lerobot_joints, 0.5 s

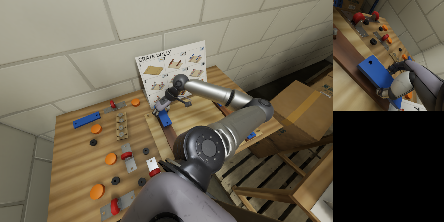R joints 107 121 68 130 -71 -67 -56, 289 -298 79, 1 0 -100, 49 87 0, 42, tips 12 12 105, 20 67 105, 5 67 105, -9 36 47. Torso joints 734. Base. Head -54 57. Camera 90 -59 593, 32 -44 -84, -81 -58 0
{"j1.pos": 107.2, "j2.pos": 120.5, "j3.pos": 67.9, "j4.pos": 129.6, "j5.pos": -71.3, "j6.pos": -67.1, "j7.pos": -56.3, "grip.pos": 53, "thumb_x.pos": 12.5, "thumb_y.pos": 12.1, "thumb_z.pos": 104.5, "index_x.pos": 19.9, "index_y.pos": 67.1, "index_z.pos": 105.2, "middle_x.pos": 5.2, "middle_y.pos": 67.2, "middle_z.pos": 105.0, "ring_x.pos": -8.7, "ring_y.pos": 36.1, "ring_z.pos": 47.2, "t1.pos": 734.1, "forward.pos": 0.0, "left.pos": 0.0, "turn_left.pos": 0.0, "pan.pos": -54.3, "tilt.pos": 57.3}

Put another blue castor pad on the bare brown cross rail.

{"j1.pos": 106.9, "j2.pos": 120.5, "j3.pos": 66.8, "j4.pos": 129.4, "j5.pos": -72.0, "j6.pos": -65.8, "j7.pos": -56.5, "grip.pos": 34, "thumb_x.pos": 13.8, "thumb_y.pos": 36.1, "thumb_z.pos": 99.5, "index_x.pos": 18.8, "index_y.pos": 54.7, "index_z.pos": 103.3, "middle_x.pos": 5.1, "middle_y.pos": 55.8, "middle_z.pos": 102.0, "ring_x.pos": -8.6, "ring_y.pos": 36.2, "ring_z.pos": 47.2, "t1.pos": 734.1, "forward.pos": -0.1, "left.pos": 0.0, "turn_left.pos": 0.0, "pan.pos": -54.2, "tilt.pos": 57.2}
